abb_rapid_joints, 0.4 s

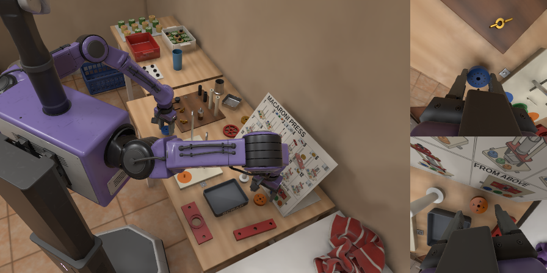R joints 143 65 -13 97 -55 -44 20, 380 -534 841, 0 0 -100, -13 -99 0, 72. L joints 104 -15 28 71 -26 -47 57, 501 -17 824, 0 0 -100, -14 -99 0, 50. Torso joints 815. Base. Camera -288 -566 1825, 62 27 -74, 45 -89 5
T_ROB_R: MoveAbsJ [142.5,64.5,-13.2,96.9,-54.7,-43.7,19.7], vmax, fine, tool0;
T_ROB_R: g_MoveTo 72.4;
T_ROB_L: MoveAbsJ [104.4,-15.2,27.8,71.4,-25.7,-46.7,56.8], vmax, fine, tool0;
T_ROB_L: g_MoveTo 49.7;
Set_torso [814.8];
Set_base [0.0,0.0,0.0];

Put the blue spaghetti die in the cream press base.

T_ROB_R: MoveAbsJ [142.8,64.5,-13.4,97.0,-54.7,-43.7,19.8], vmax, fine, tool0;
T_ROB_L: MoveAbsJ [107.8,-18.1,40.1,80.8,-39.5,-50.1,79.2], vmax, fine, tool0;
T_ROB_L: g_MoveTo 39.7;
